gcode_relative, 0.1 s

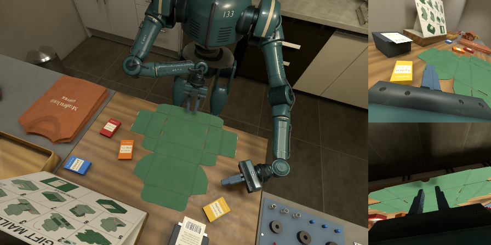R 330 -2 832, 53 1 -85, -1 100 0, 28. L 661 202 874, 44 -87 -22, -90 -44 -1, 0. Base. Camera 906 71 1594, -54 -10 -84, -26 96 5

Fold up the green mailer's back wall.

T1 G91 G1 X-1.4 Y-2.4 Z-7.0
